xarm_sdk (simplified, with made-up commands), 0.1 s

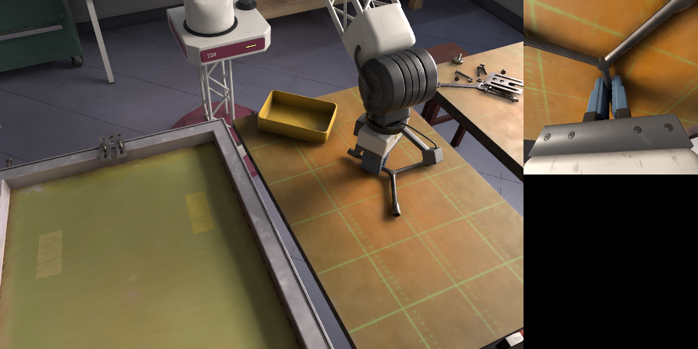R 1086 13 13, 2 -1 -100, 49 -87 2, 9. Camera 1507 -395 602, -61 25 -75, 38 92 0
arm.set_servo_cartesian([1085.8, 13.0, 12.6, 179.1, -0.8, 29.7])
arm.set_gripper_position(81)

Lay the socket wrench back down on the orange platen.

arm.set_servo_cartesian([1085.0, 12.2, 10.6, 179.7, -1.2, 29.7])
arm.set_gripper_position(217)
